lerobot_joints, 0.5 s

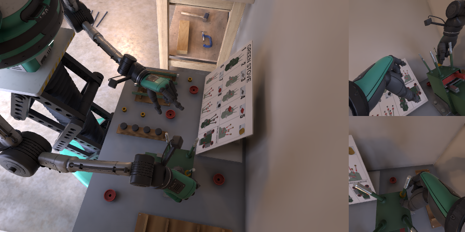R joints 12 17 0 94 23 -70 41, 533 -258 184, 7 48 -87, 86 -48 -19, 20, tips 15 23 124, 15 71 125, 7 43 74, -10 40 66, -21 39 60. L joints -6 14 -37 107 -41 -14 63, 441 -53 226, 57 -48 -67, -70 15 -70, 69, tips 15 11 123, 16 -104 124, 6 -43 75, -10 -40 66, -21 -39 60. Torso joints 375. Base. Camera 511 -445 883, -7 49 -87, 99 17 2
{"right_j1.pos": 12.2, "right_j2.pos": 17.4, "right_j3.pos": 0.3, "right_j4.pos": 93.9, "right_j5.pos": 23.1, "right_j6.pos": -69.7, "right_j7.pos": 41.2, "right_grip.pos": 20, "right_thumb_x.pos": 15.0, "right_thumb_y.pos": 22.6, "right_thumb_z.pos": 124.5, "right_index_x.pos": 15.0, "right_index_y.pos": 71.0, "right_index_z.pos": 125.0, "right_middle_x.pos": 6.5, "right_middle_y.pos": 43.4, "right_middle_z.pos": 74.1, "right_ring_x.pos": -9.8, "right_ring_y.pos": 39.7, "right_ring_z.pos": 66.1, "right_little_x.pos": -21.1, "right_little_y.pos": 38.9, "right_little_z.pos": 59.7, "left_j1.pos": -5.7, "left_j2.pos": 13.8, "left_j3.pos": -36.9, "left_j4.pos": 107.0, "left_j5.pos": -41.1, "left_j6.pos": -14.2, "left_j7.pos": 62.5, "left_grip.pos": 72, "left_thumb_x.pos": 15.1, "left_thumb_y.pos": 10.5, "left_thumb_z.pos": 123.4, "left_index_x.pos": 15.5, "left_index_y.pos": -103.6, "left_index_z.pos": 124.4, "left_middle_x.pos": 6.0, "left_middle_y.pos": -43.4, "left_middle_z.pos": 74.5, "left_ring_x.pos": -9.6, "left_ring_y.pos": -40.2, "left_ring_z.pos": 66.4, "left_little_x.pos": -20.8, "left_little_y.pos": -39.2, "left_little_z.pos": 59.7, "t1.pos": 375.3, "forward.pos": 0.0, "left.pos": 0.0, "turn_left.pos": 0.0}

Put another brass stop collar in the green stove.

{"right_j1.pos": 7.3, "right_j2.pos": 22.5, "right_j3.pos": 6.7, "right_j4.pos": 103.0, "right_j5.pos": 30.7, "right_j6.pos": -69.4, "right_j7.pos": 34.5, "right_grip.pos": 21, "right_thumb_x.pos": 14.8, "right_thumb_y.pos": 22.7, "right_thumb_z.pos": 124.5, "right_index_x.pos": 14.8, "right_index_y.pos": 70.8, "right_index_z.pos": 125.0, "right_middle_x.pos": 6.5, "right_middle_y.pos": 43.5, "right_middle_z.pos": 74.3, "right_ring_x.pos": -9.8, "right_ring_y.pos": 39.8, "right_ring_z.pos": 66.1, "right_little_x.pos": -20.9, "right_little_y.pos": 38.8, "right_little_z.pos": 59.8, "left_j1.pos": 2.3, "left_j2.pos": 37.5, "left_j3.pos": -39.2, "left_j4.pos": 107.2, "left_j5.pos": -15.8, "left_j6.pos": -20.6, "left_j7.pos": 69.9, "left_grip.pos": 36, "left_thumb_x.pos": 15.2, "left_thumb_y.pos": -17.8, "left_thumb_z.pos": 124.3, "left_index_x.pos": 15.2, "left_index_y.pos": -84.9, "left_index_z.pos": 125.3, "left_middle_x.pos": 6.1, "left_middle_y.pos": -43.5, "left_middle_z.pos": 74.9, "left_ring_x.pos": -9.7, "left_ring_y.pos": -40.4, "left_ring_z.pos": 66.1, "left_little_x.pos": -20.6, "left_little_y.pos": -39.2, "left_little_z.pos": 59.6, "t1.pos": 375.4, "forward.pos": 0.0, "left.pos": 0.2, "turn_left.pos": 0.0}
